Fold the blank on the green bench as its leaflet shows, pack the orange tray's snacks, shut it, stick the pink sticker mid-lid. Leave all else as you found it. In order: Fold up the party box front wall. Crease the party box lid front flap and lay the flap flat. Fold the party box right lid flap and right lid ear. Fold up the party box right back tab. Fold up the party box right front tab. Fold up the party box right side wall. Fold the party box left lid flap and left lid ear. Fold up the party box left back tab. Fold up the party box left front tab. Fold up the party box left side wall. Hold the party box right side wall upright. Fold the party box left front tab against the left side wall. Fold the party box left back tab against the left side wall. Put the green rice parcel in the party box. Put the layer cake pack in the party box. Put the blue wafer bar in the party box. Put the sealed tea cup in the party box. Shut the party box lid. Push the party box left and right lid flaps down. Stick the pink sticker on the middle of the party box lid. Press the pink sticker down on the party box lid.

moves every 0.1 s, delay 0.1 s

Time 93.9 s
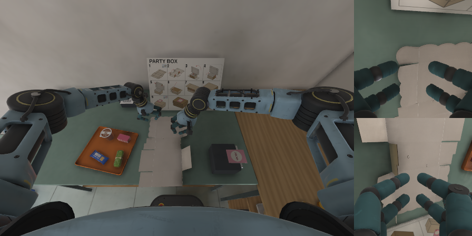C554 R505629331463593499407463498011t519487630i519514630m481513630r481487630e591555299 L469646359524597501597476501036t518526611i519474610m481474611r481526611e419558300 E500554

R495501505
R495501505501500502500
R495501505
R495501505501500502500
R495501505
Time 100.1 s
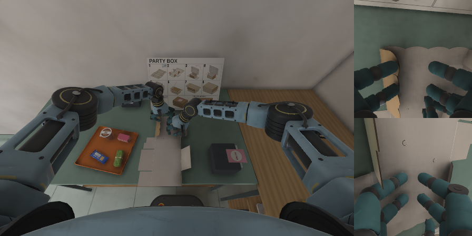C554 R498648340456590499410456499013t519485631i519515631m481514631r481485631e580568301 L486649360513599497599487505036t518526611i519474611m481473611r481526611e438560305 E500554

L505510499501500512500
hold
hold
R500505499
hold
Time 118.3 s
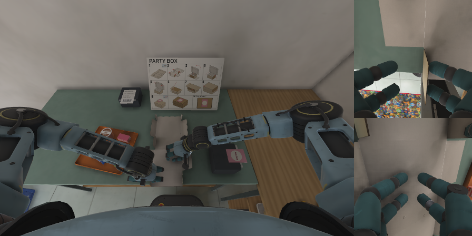C554 R497647305447585499415447499015t518483633i519514631m481514631r481482632e592564297 L472644280490600500600510499036t518526611i519474611m481474611r481526611e406564292 E500554

R487488499501500488500t500501499r500501500 L490480531500500488500
R489494499501501483500t500505498r500506498 L483489543500499483500
R489498498501501481500r500507498 L480493549500499480500
R490500499500501480500t500504499 L479495551500499479500
R491500495500500481500 L480499549501499481500
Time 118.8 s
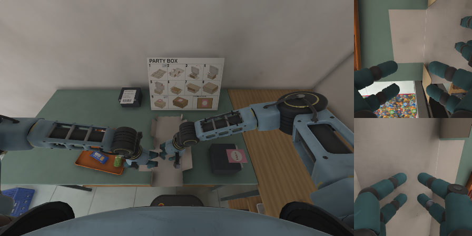C554 R492644305463593500407463499014t518484631i519514631m481514631r481483632e583561302 L468637294509600499600491500036t518526611i519473611m481474611r481526611e394556283 E500554

R494500478500500486500 L486517535502499490500
R497499459e479498504 L493534519502500500500
R500500444 L499533507e514512515
R502500439 L502521501501500504500e510506512
R504500447500500504500 L501508499
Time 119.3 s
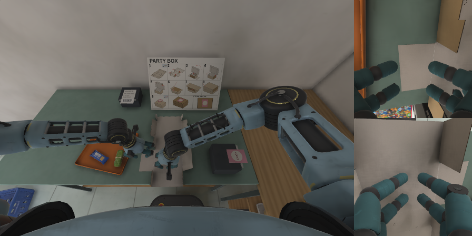C554 R491644292477597500403477499013t518486631i519514631m481514631r481485631e572559304 L464645305518598500598482500036t518526611i519473611m481474611r481526611e391557278 E500554

R505501461500500508500
R505506477
R503511488499500505500
R502515495
R501516498
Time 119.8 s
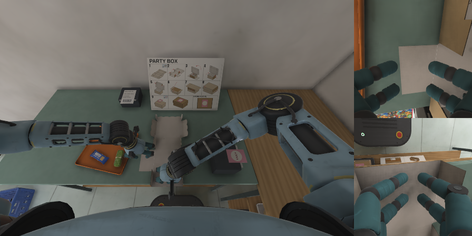C554 R491647280471596500404471500013t518486631i519514631m481514631r481485631e574564303 L463647306517599500599483500036t518526611i519473611m481474611r481526611e391557279 E500554

R501511499
R501506499
hold
Rt500497501
Rr500497502
Rt500496501r500496502
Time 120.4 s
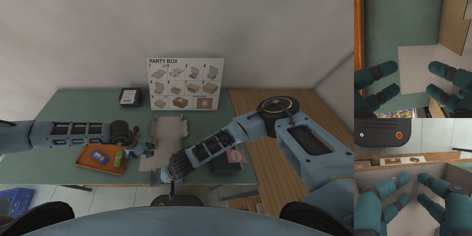C554 R492650280470595500405470500010t518488630i519514631m481514631r481488630e574566303 L463647306517599500599483500036t518526611i519473611m481474611r481526611e391557280 E500554

Rt500495501 L500506499
Rt500494502r500495502 L500518498
Rr500495503 L499525498499500500500
Rt500494502r500494503 L500523498
Rt500494502r500494503 L502515499
Rt500494502r500493503 L506508499
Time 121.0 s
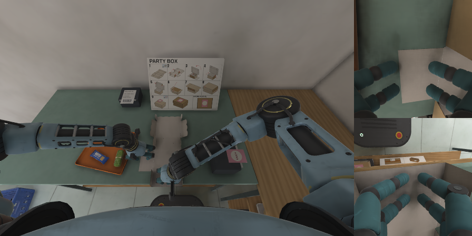C554 R491649280470595500405470500011t518487630i519514631m481514631r481488630e574566303 L463653305517599499599483501036t518526611i519473611m481474611r481526611e393560281 E500554

Rt500494502 L509503500
R501504499500500500500t500493503r500492503 L511502499
L510496499
Rr500492503 L509487499m500499501
L510478499
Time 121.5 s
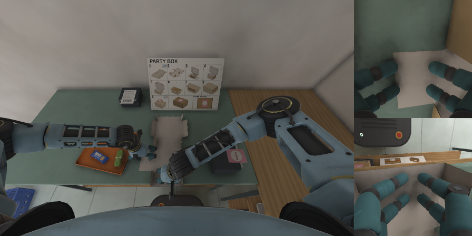C554 R492649280470595500405470500012t518486631i519514631m481514631r481487631e574566303 L466654306516599500599484501036t518526611i519474610m481474611r481526611e395561283 E500554

Rr500492502 L512472499
L516471499
L520473499m500502498
L524477499
L528481499m500503497e516496517
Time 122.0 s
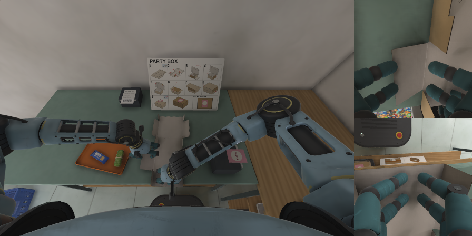C554 R492649280471596500404471500013t518485631i519514631m481514631r481485631e574566303 L470645306517599500599483500037t518526611i519473611m481472612r481526611e395558284 E500554

L531487499e521498520
L534493499
Rr500494502 L533498500m500499501
L533503500m500498503
Rt501494501 L530509500501499501500m500496504
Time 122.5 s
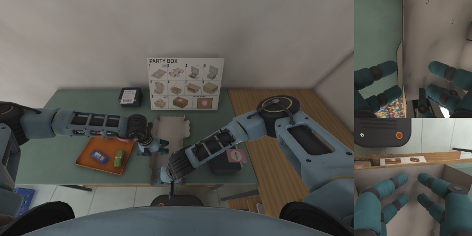C554 R491649280470596500404470500013t518486631i519514631m481514631r481485631e574566303 L481639306516599499599484500037t518526611i519473611m481477607r481526611e402557291 E500554

L525516500501500505500m500495505
L518522500501500510500m500493506
Rr500494503 L509527500501500514500m500491507
Rt500494502 L504528500500500516500m500490506
L502523500501500516500m500497501
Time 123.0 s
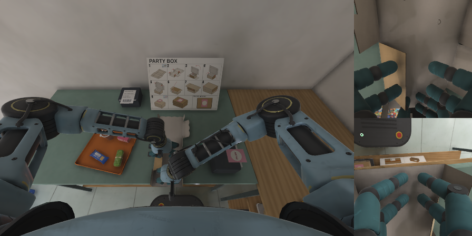C554 R491649280470595500405470500013t519486631i519514631m481514631r481486631e573566303 L490645306507600499600493501037t518526611i519473611m481475611r481526611e416562298 E500554

Rr500493503 L502517499501500514500m500501499
Rt500494502 L501510499501500509500m500502498
hold
hold
hold
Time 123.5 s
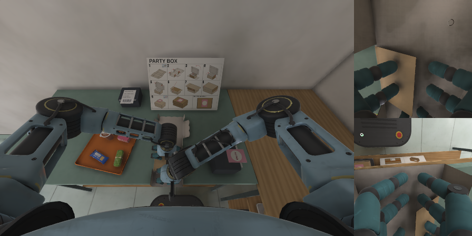C554 R491649280470595500405470500013t519486631i519514631m481514631r481486631e573566303 L490652306490600500600510501037t518526611i519473611m481473611r481526611e426565302 E500554

hold
Rt499494502 L492501500500500506500
L483502500500500510500
L475502499500500510500
L471499499
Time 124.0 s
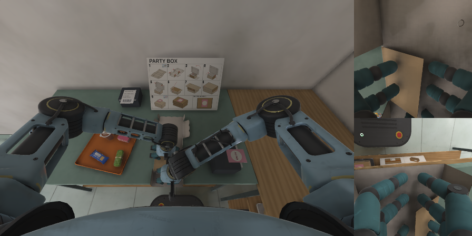C554 R491649280470595500405470500013t519485631i519514631m481514631r481486631e573566303 L487652306484599500599516501037t518526611i519473611m481474611r481526611e427565302 E500554

L470489499
L470478499
L469474499
Rr500492502 L466477499
L462487499e467482487
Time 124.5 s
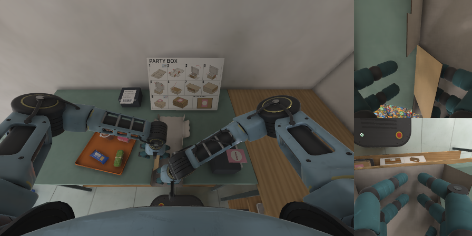C554 R491649280470595500405470500013t519485631i519514631m481514631r481486631e573566303 L475646306481598500598519501037t518526611i519473611m481474611r481526611e418560300 E500554

L461496499e469487485
Rt500494503r500492503 L467502499
L476505499
L486504499
Rt500495502
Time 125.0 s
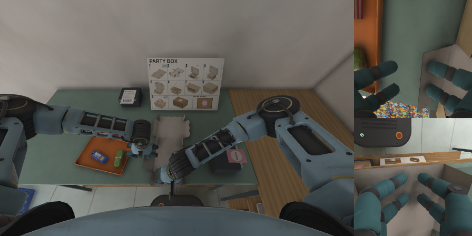C554 R492649280470596500404470500013t518485632i519514631m481514631r481485631e574566303 L462645305481598500598519501037t518526611i519473611m481474611r481526611e407556294 E500554

L498501499
hold
Rt500495501
hold
hold
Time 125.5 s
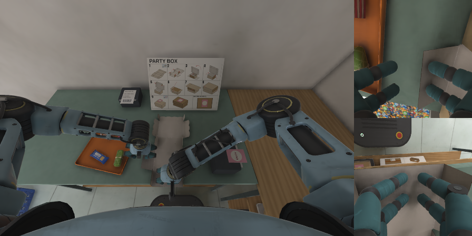C554 R491649280470596500404470500013t518485632i519514631m481514631r481486631e574566303 L461646305480598500598520501037t518526611i519473611m481474611r481526611e405556294 E500554

R495494500r500492502 L507492500500500495500
R490483500t500489501i500506500m500506500r500486501 L514484500500500489500
R491469502500501501500t500488500i500507500m500507500r500485501 L520477500500500485500
R497459503500502501500t500496499i500506500m500506500r500495499 L520474500500500483500
R502455505500503500500t500502499r500503499 L511471504500501484500
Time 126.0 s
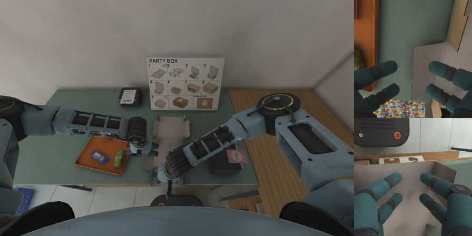C554 R489643280470595500405470500028t518475632i519519631m481519631r481473633e573564303 L465641305491600500600509501037t518526611i519473611m481474611r481526611e403554291 E500554

R507457506500503500500r500506498e512473503 L500468508500502485500
R519468509500502503500t500503499r500505499e529478497 L491467511500503486500
R532482513500501507500e551482489 L488467512500503487500
R543492515500500510500t500501500 L491476508500502490500
R548496516501500512500
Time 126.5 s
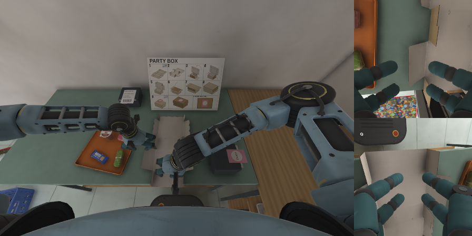C554 R496629284466594501406466503026t518479631i519521631m481521631r481478631e582555303 L465628309512599500599488498037t518526611i519473611m481474611r481526611e393549282 E500554

R550498515501500512500 L499495502
R549499516501500512500
R546505517500500512500
R542511518500500512500 L500500499
R539516520500500512500e537501458
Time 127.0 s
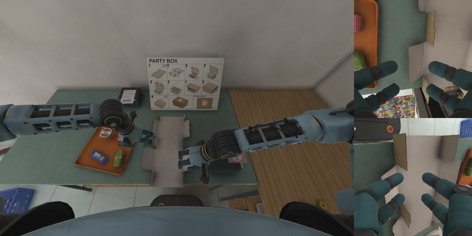C554 R514629291450587501413450503026t518479631i519521631m481521631r481479631e609551288 L464626310515599500599485497037t518526611i519473611m481474611r481526611e389548279 E500554

R536517519500500512500e530505461
R527513515e519507472
R515507508501501505500e511505483
hold
hold
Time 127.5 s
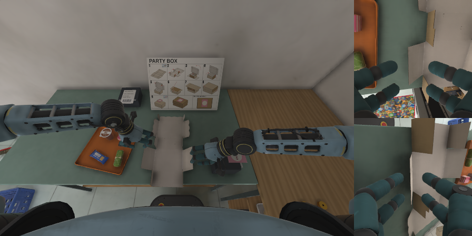C554 R525634297439580502420439503026t518479631i519521631m481521631r481479631e621553274 L464626310515599500599485497037t518526611i519473611m481474611r481526611e389548279 E500554

hold
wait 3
L500499498
hold
hold
hold
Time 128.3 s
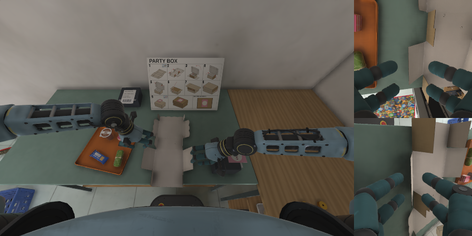C554 R526635297439580502421439503026t518479631i519521631m481521631r481479631e621553273 L464626310515599500599485497037t518526611i519473611m481474611r481526611e390548279 E500554

Lt500502502i500499502m500498502r500502502
Lt500510511i500490511m500490511r500510511
Lt500523519i500476519m500475519r500525519
Lt500532518i500466518m500467518r500534518
Lt500527510i500471511m500471511r500530511
Lt500515503i500482503r500517504
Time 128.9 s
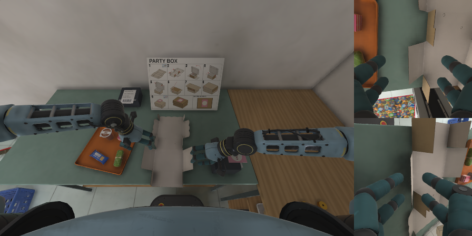C554 R526635297439580502421439503026t518479631i519521631m481521631r481479631e621553273 L464626310515599500599485497090t519554631i519448630m481448630r481552630e390548279 E500554

Lt500508500i500491500m500491501r500509501
Lm500496500r500504500
hold
R497504500 L501500497500500501500t500489500i500512500m500511500r500489500
R491511500500500499500 L502501493i500512500r500488500
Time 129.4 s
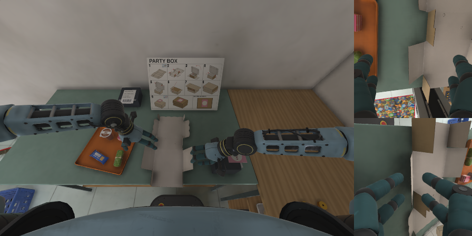C554 R526635297439580502421439503026t518479631i519521631m481521631r481479631e621553273 L464626310515599500599485497112t519566631i519434631m481435631r481566631e390548279 E500554

R486518499 L503502490t500490500i500511500m500511500r500489500
R482521499500500498500 L504503487500500501500t500491499i500510499m500510499r500490499
R484519498 L504503487500500502500t500490499i500511499m500510499r500490499
L504503486t500490500i500511500m500510500r500489500
Rt500506500i500495500m500495500r500505500 L505503486500500502500t500489500i500512500m500511500r500489500
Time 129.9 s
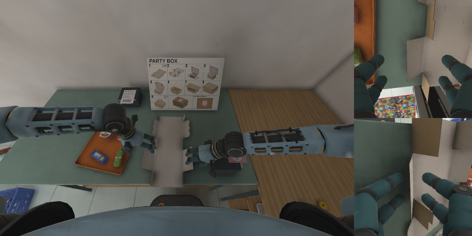C554 R520642298441581502419441503026t518479631i519521631m481521631r481479631e616557279 L465627306513599500599487497079t519547631i519452631m481452631r481548631e390549279 E500554

L505503486500499502500t500488500i500513500m500512500r500488500
R500500499t500506500i500495500r500505500 L505503486t500489500i500512500m500511500r500489500
Rt500506500i500495500m500495500r500505500 L505503486500499502500t500488500i500512500m500511500r500488500
Rt500506500i500495500m500495500r500505500 L504503487t500488500i500512500m500512500r500488500
Rt500506500i500495500r500505500 L504503486500500502500t500488500i500512500m500512500r500488500
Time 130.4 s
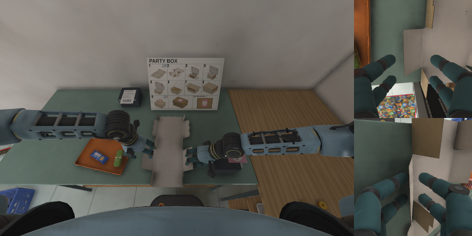C554 R519642297441581502419441503012t518487631i519515631m481515631r481485631e615558280 L467628301511599500599489498046t519531631i519469631m481467631r481533631e391550281 E500554

Rt500506500i500495500m500495500r500505500 L504503487t500494500i500505500m500507500r500495500
Rt500506500i500495500m500495500r500505500 L505503486500500502500t500496500i500505500m500506500r500494500
Ri500495500m500495500r500505500 L505503486500500502500t500497499i500504499m500505499r500495499e505499507
Ri500495500m500495500r500505500 L505503486t500492498i500512497m500512497r500488497
Ri500499500m500495500r500505500 L505503487500500502500t500499500i500501500m500502500r500498500
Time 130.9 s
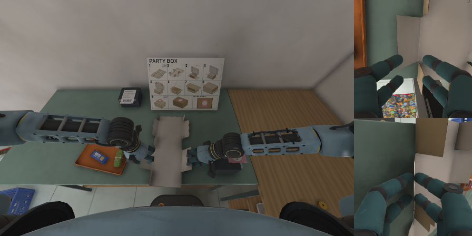C554 R519642297441581502419441503000t518494632i519509631m481509631r481492631e615558280 L469630295508600500600492498026t519521631i519479631m481478631r481522631e393551283 E500554

Rt500505498i500494498m500495498r500505498 L505503487
R500500503t500513493i500484491m500485492r500515492 L504503486500499502500t500504501
R499500509t500519489i500474484m500476485r500524485 L504503486
R497500515500499500500t500519488i500472482m500474483r500525483 L504503486500499502500m500499500
R496499518500498500500t500518489i500473483 L504503487
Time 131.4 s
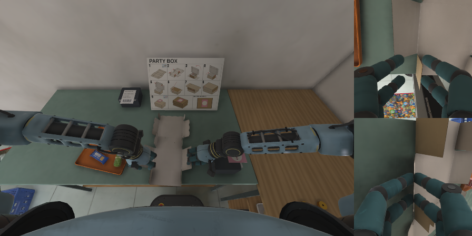C554 R519643299441581502419441503000t518496631i519507631m481506631r481495630e615558281 L471631290506600500600494499025t519521631i519479631m481479631r481521631e395552285 E500554

R496499519r500524484 L505503487500500502500
R496499519500498500500 L505503486
R497499516501498500500e492495510 L505503486500500502500
R498499510 L504503486
L504503486500500502500
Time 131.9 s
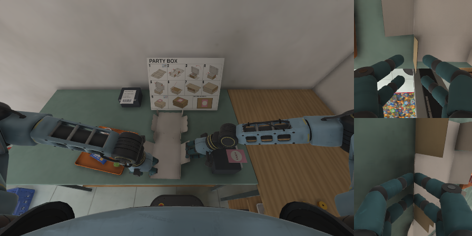C554 R518642307441581500419441500000t518496630i519507631m481506630r481495630e611557285 L473632285503600500600497499026t519521631i519479631m481479631r481521631e398554288 E500554

L504503487
L505503486500499502500
L505503486
L504502489
L502501493500500501500
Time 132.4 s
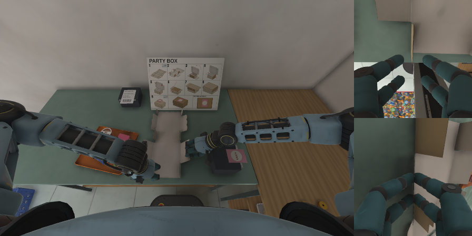C554 R518642307441581500419441500000t518496630i519507631m481506630r481495630e611556286 L474634280501600500600499500026t519521631i519479631m481479631r481521631e401556290 E500554

hold
hold
hold
R500500499 L500500499
R500500501 L500500500 B499500500
R501500503 L501500502 B497501500
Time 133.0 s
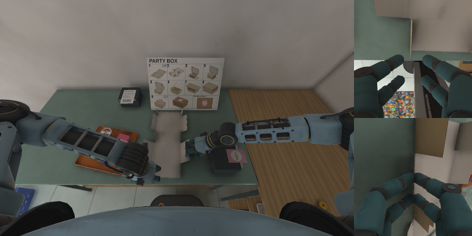C554 R518642307441581500419441500000t518496630i519507631m481506630r481495630e611556286 L475634279500600500600500500026t519521631i519479631m481479631r481521631e403557291 E500554

R501499505 L502500505 B494502500
R502499507 L502500507 B492502500
R502499509 L502500510 B490502500
R504500513 L503500513 B489503500
R504500515 L504499516 B487503500
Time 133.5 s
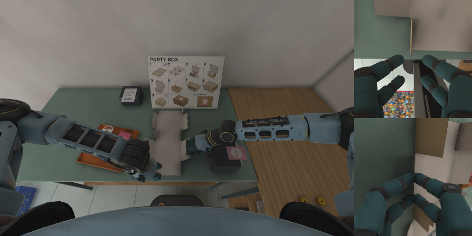C554 R519642310441581500419441500000t518496630i519507631m481506630r481495630e611556287 L475634282500600500600500500026t519521631i519479631m481479631r481521631e403557292 E500554

R504499517 L504499517 B486503500
R504499517 L504499518 B485503500
R505499518 L505500518e505494505 B485504500
R504500519 L505500519 B485504500
R504500519 L505500519 B485504500
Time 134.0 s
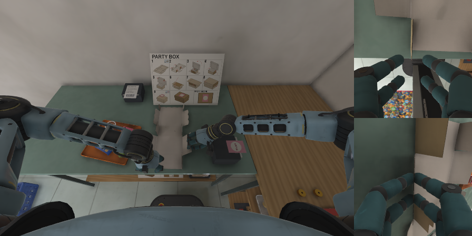C554 R520642318441581500419441500000t518496630i519507631m481506630r481495630e610557287 L477634289500600500600500500026t519521631i519479631m481479631r481521631e405556294 E500554

R504500519 L504500519 B486503500
R505499517 L504499517 B487503500
R505499515t500517491r500523485 L504499515 B488503500
R504499513 L504499513 B490503500
R503499511 L503500511 B492502500
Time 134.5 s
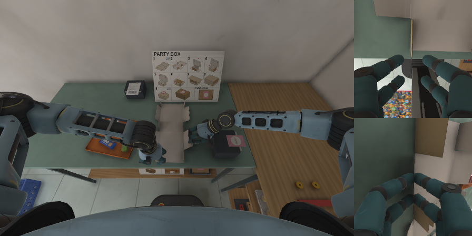C554 R522643325441581500419441500000t518496631i519507631m481506630r481495630e609559288 L479634297500600500600500500026t519521631i519479631m481479631r481521631e407555295 E500554

R502500509 L502500509 B493502500
R501500506 L502500506 B495501500
R501500503
hold
hold
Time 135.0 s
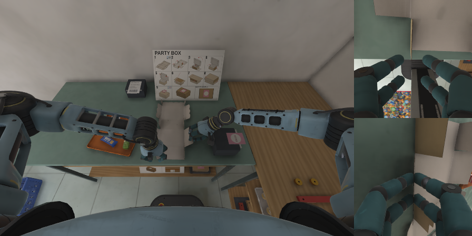C554 R523643329441581500419441500000t518496631i519507631m481506630r481495630e608560288 L480634300500600500600500500026t519521631i519479631m481479631r481521631e408554296 E500554

hold
hold
hold
L500499499
R500499499e500502500 Le499502500
Re501504500 Le499504500
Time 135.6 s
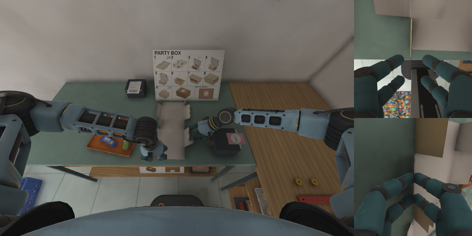C554 R523643328441581500419441500000t518496631i519507631m481506630r481495630e608560288 L480634300500600500600500500026t519521631i519479631m481479631r481521631e408554295 E500554

R500498499e503506499 Le498506500
Re504508499 Le497508499
Re504510498 Le497509499
Re504511498 L499499499e497510499
Re504513498 Le497511499
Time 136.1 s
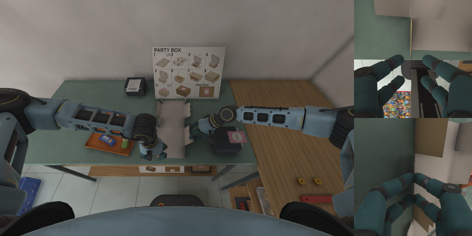C554 R523638328441581500419441500000t518496631i519507631m481506630r481495630e609557287 L480629300500600500600500500026t519521631i519479631m481479631r481521631e407552295 E500554

Re505514498 L500499499e497513499
Re505516497 Le497515499
Re505516497 Le497515499
Re504517497 Le497516499
Re504516497 Le498514498
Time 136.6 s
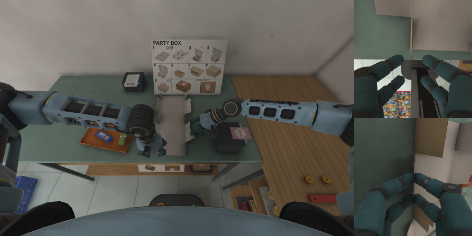C554 R523628328441581501419441500000t518496631i519507631m481506630r481495630e612552286 L480619300500600500600500500026t519521631i519479631m481479631r481521631e406547294 E500554

Re504516497 L499500499e498515498
R499500499e503517497 Le499515498
R499500499e503516498 Le499514498
Re502514498 Le499512499
Ri500473482e501511499 L500501499e499510499
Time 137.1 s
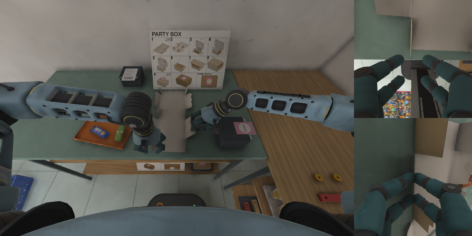C554 R523617328441581500419441500000t518496631i519507631m481506630r481495630e613548284 L480608300500600500600500500026t519521631i519479631m481479631r481521631e405542294 E500554

R500500499 Le501509500
R500501499
hold
hold
L498510500500501500500
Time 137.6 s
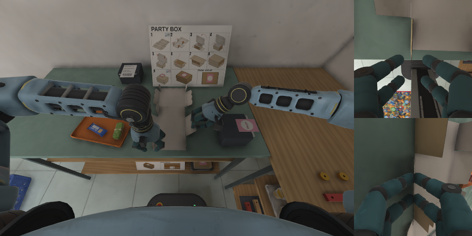C554 R523612329441581500419441500000t518496631i519507631m481506630r481495630e614546284 L480604300500600500600500500026t519521631i519479631m481479631r481521631e404541293 E500554

L497519501500502500500
L495526502500503500500
L495527503
L496519502501502500500
L498511501
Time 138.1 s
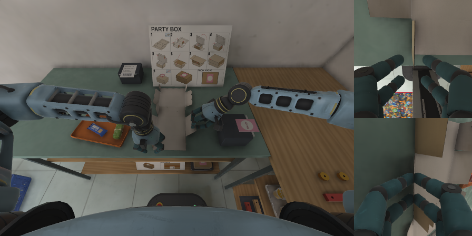C554 R523613329441581500419441500000t518496631i519507631m481506630r481495630e614546284 L479611301500600499600500498026t519521631i519479631m481479631r481521631e404544293 E500554

hold
hold
hold
Lt500495500i500505500m500505500r500495500
hold
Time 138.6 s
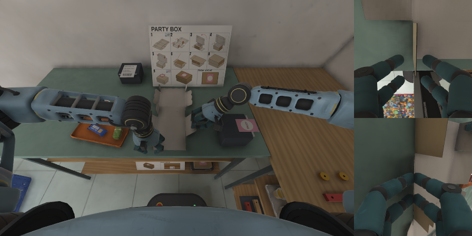C554 R523613329441581500419441500000t518496631i519507631m481506630r481495630e614546284 L479614301500600500600500497026t519521631i519479631m481479631r481521631e404546293 E500554

Lt500495500i500505500m500505500r500495500
Lt500495500i500505500m500505500r500495500
Lt500495500i500505500m500505500r500495500
Lt500495500i500505500m500505500r500495500
Lt500495500i500505500m500505500r500495500
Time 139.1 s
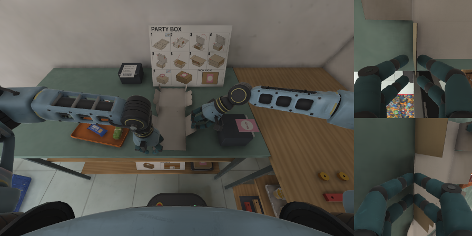C554 R523613329441581500419441500000t518496631i519507631m481506630r481495630e614546284 L478614301500600500600500497010t519513631i519487631m481487631r481513631e404545293 E500554

Lt500495500i500505500m500505500r500495500
Lt500495500i500505500m500505500r500495500
Lt500495500i500505500m500505500r500495500
Lt500499499i500501499m500502499r500498499
Lt500497498i500505498m500504498r500495498
hold
